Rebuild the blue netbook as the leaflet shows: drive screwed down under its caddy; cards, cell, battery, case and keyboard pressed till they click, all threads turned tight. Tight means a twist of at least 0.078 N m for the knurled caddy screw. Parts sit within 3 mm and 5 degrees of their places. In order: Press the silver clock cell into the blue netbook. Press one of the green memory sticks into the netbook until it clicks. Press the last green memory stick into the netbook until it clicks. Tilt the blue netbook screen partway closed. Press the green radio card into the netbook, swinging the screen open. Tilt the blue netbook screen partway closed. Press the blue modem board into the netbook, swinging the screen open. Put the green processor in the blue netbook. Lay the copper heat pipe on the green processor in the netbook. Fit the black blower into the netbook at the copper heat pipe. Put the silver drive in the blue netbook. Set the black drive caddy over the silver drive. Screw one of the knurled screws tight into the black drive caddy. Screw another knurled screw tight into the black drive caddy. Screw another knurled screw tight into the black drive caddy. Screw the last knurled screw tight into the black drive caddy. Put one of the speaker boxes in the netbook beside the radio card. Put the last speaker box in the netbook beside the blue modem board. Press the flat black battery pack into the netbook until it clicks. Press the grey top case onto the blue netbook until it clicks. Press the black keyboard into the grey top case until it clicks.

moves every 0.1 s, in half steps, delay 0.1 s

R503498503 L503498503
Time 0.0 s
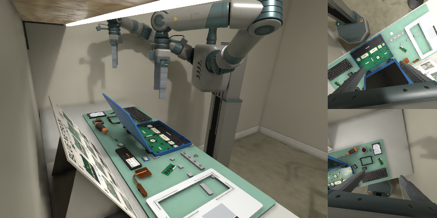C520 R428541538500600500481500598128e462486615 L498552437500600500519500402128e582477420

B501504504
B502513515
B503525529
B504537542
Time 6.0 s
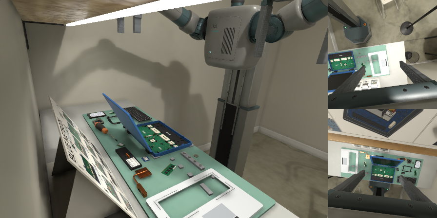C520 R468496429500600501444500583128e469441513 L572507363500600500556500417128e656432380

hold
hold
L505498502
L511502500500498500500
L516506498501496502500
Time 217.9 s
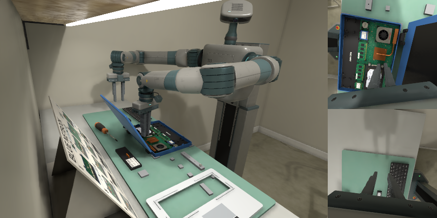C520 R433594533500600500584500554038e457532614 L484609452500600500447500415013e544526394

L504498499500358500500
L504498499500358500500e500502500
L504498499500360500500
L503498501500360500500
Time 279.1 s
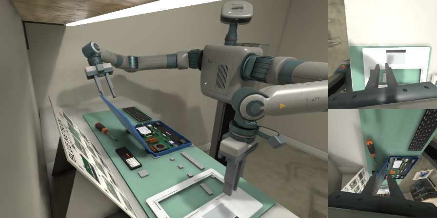C520 R434571471546577456582481554038e447540572 L553601359500600500426500433020e639519363

R471480436 L419498540500506500500
R515488423495500498500 L418498544500506500500
R542494421 L419498546e406492499
R549498429 L419496546501506502500e408488503
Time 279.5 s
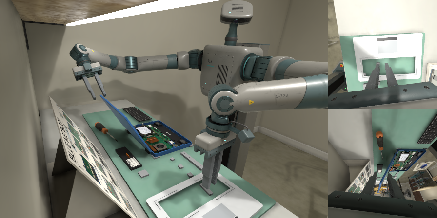C520 R429568461552569450581480555038e447540561 L539601365501600500423501436020e624518362

R548492457 L419498548
R550484493498500505500 L419498548499504503500
R560472525494502508500 L420498550498504501500
R572464549489500512500 L421496552
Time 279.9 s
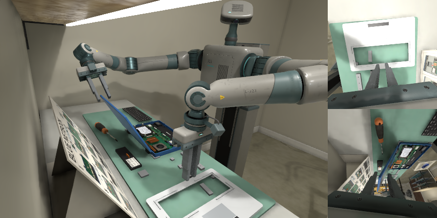C520 R438566454550570449582482555038e448541557 L525602373500600500422500438020e609516363

R587464560488500515500 L421496553500504500500
R593468565487498517500 L423498553e410500521
R597476565487498517500 L423498553e413496524
R597486565487498517500 L423498553501502502500
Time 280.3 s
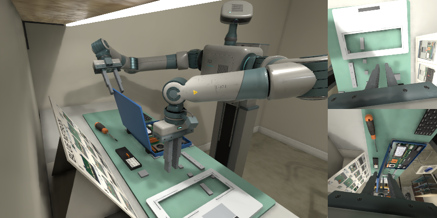C520 R451560463542571444583494555038e447542575 L511601382501600500421501439020e594516365

R597498565487498517500e518508598 L423500553
R597510565487498517500e522506596 L424500555
R589516560489498517500 L424498555
R575518550490498514500 L424498555498502501500
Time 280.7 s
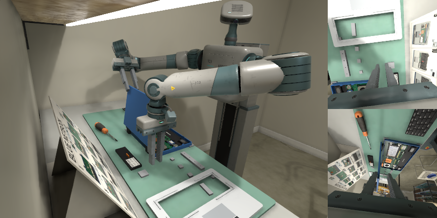C520 R467560474534571438583508555038e450543593 L497602391501600501420501440020e580516370

R552512532 L424500555
R528504518 L426502556e421508545
L426504556e422506549
R505498502 L428508555e423506553
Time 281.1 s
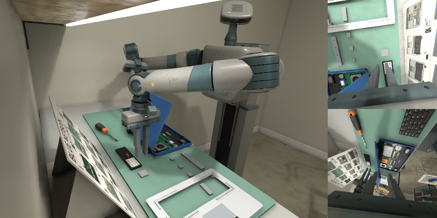C520 R475563480531570436582515555038e453544603 L484602400501600500420501441020e565517377

R504498501500500500500 L435516551
L444522545
L462520530501500502500
L481514517
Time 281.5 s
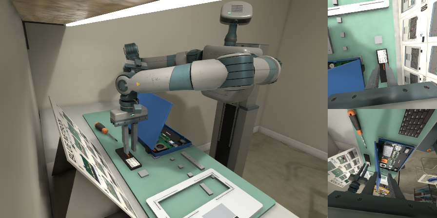C520 R475563480531570436582515555038e453544603 L472605409501600500420501441020e553518386

hold
hold
hold
hold
hold
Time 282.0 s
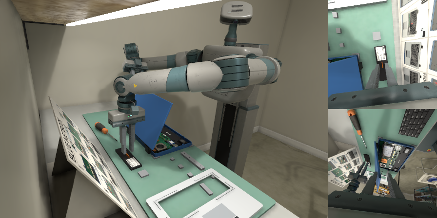C520 R475563480531570436582514555038e453544603 L470606410500600500420500441020e551520388

R504498499 L506498498
R506498498 L505498496
hold
hold
hold
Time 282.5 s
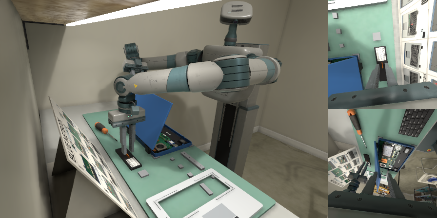C520 R475562480531570436582514555038e453544603 L471606410500600500420500441020e551520387

L504508501
L503518501
L503526501
L502524499
R504500499
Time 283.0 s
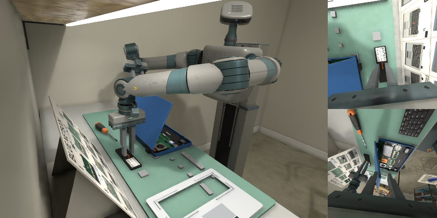C520 R475562480531570436582515555038e453544603 L471609410500600500420500441020e551522387

hold
L502500499
L503500501500502500480
hold
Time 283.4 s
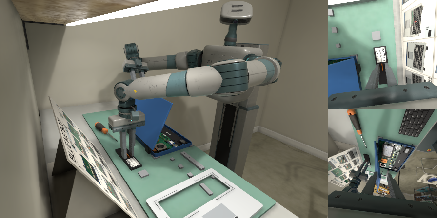C520 R476563480531570436582515555038e453544603 L471611410500600500420500441020e551523387

hold
hold
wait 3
L504474499
L508452493
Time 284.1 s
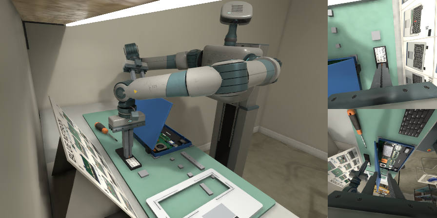C520 R476563480531570436582515555038e453544603 L471611410500600500419500441002e551523388

L525430470501496502500e525458481
L548428443500494500500
L572444417500492500500
R499496496 L591464404500494500500
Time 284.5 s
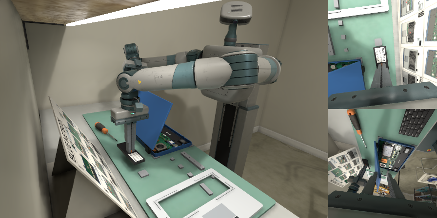C520 R475563480531570436582514555038e453544603 L475601404500600500420500440002e555517384

R476490481501500497500 L604482404500494500500e605490437
R448484461504500494500 L613492411e606496441
R424480446507500491500 L621496429500500500500e615494446
R413484440510500486500 L630500454501506497500e615500453
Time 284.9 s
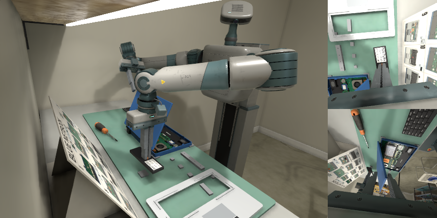C520 R470561476533570437582512556038e452544599 L493597388499600500422499437002e573514373

R408490437513500483500 L627500499501512497500e606500462
R407496435513502483500 L618496545501518497500e588496473
R408506437513502483500 L596496591499520498500e552494486
R408516439513502483500 L574496618499520498500e520494495
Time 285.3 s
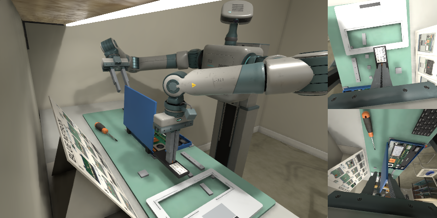C520 R454559465541571442583499556038e448542583 L514598388500600500418499443002e593514366

R410530443513502483500 L548496636501516497500e477490508
R412540444511502483500 L528498643502514499500
R426540452510502486500 L514498646502510499500
R444534463509502488500 L504498649502508499500
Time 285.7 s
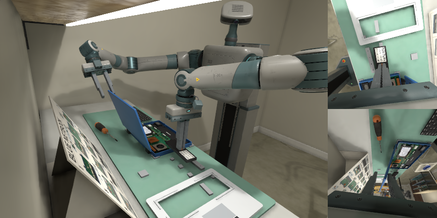C520 R439564455549570448581485556038e447541563 L522598411500600499413499451002e594512366

R467520478 L496496650
L487496649502500499500e382494550
L480498647502496499500e375494561
L473500645502492499500e374496570
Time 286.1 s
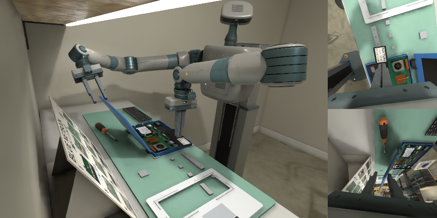C520 R433568450552569450581479555038e448539551 L521598436500600500412500453002e577511372

L467508641502490499500e374506581
L465516634500486500500
L468526607501486502500
L476532576501488502500
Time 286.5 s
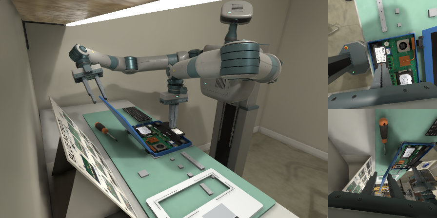C520 R433568451551569450581480555038e448539552 L515600459501600499415500447002e555511385

L487526541
hold
hold
hold
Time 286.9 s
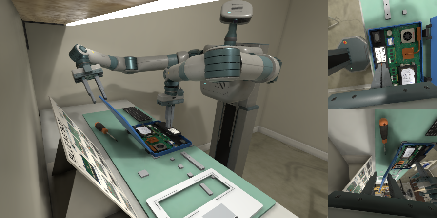C520 R433568451551569450581480555038e448539552 L512604467500600500417500444002e546514393

hold
L503512501
L503526501
L503532501
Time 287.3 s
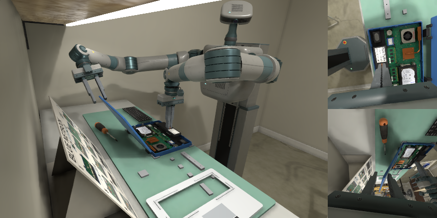C520 R433568451551569449581480555038e448539552 L512605467500600500417500444002e546515392

L502528499
L502522499
L502518499
L502516499
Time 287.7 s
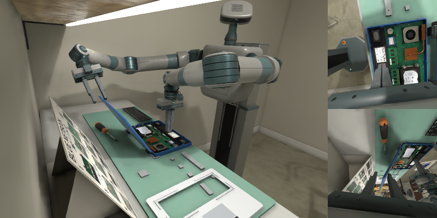C520 R433568451551569449581480555038e448539552 L512609467500600500417500444002e545519393

L502514499
L502506499
L502498499
L502496499
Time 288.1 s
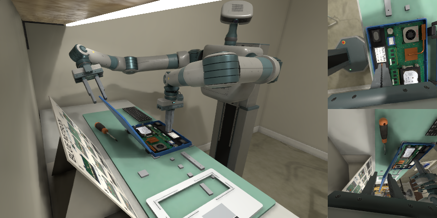C520 R433568451551569449581480555038e448539552 L512610467500600500417500444002e545519393

hold
hold
R501494525 L502496499500500500513
R494494549 L502494499
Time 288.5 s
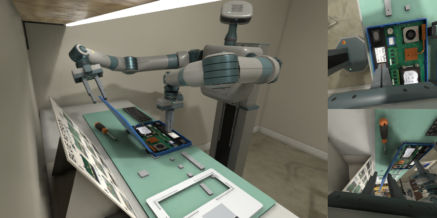C520 R433568451551569449581480555038e448539552 L512610467500600500417500444003e545519393

R479494571 L504476499
R467498582 L504460494500504500500
R475508592503500503500 L512450462500514500500e535462473
R497522599509498507540 L523456426500528500500e567464444
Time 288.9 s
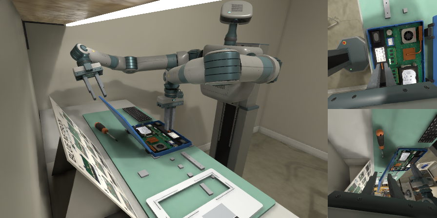C520 R428568463551569449581480555038e447540560 L512605466500600500417500445015e546517392

R529538606521496522540 L533468389500540500500e598476423
R554552610535494539540 L540482367500548500540e620488413
R571560617549492555531 L543490353500552500540e631500415
R577562621559490564500 L544496349500556500540e639504421
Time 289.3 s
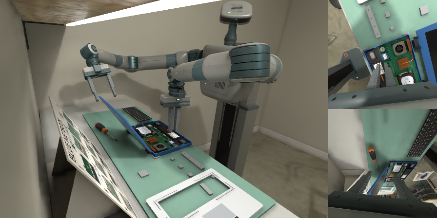C520 R433575481540583460583486554095e447540577 L517600447500600500406500466015e561512381

R578564623561488563500 L544498344500556500540e638508434
R578564623554490557500 L542500345498558501540e634506446
R576566624540492541500 L542500345498558501540e631508456
R576568624523496524500 L542500345498558501540e622508467
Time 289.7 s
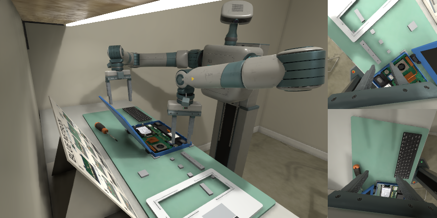C520 R446587502507599493583498556102e449535589 L525600420500600501400500499064e585512368

R573574623512498509500 L542498345498556501540
R571580615505498502500 L541498347498556501520
R556576593 L543498347497556499500
R541568562 L542500345497558499500e582510492
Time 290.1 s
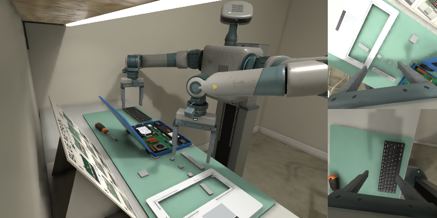C520 R458600523499600500582501557102e453539605 L532600394500600501406499533113e607514363

R523544534 L542500343498558501500e571506496
R511522513 L542500343498558501500
L541508347498556501500
L539516354498554501500
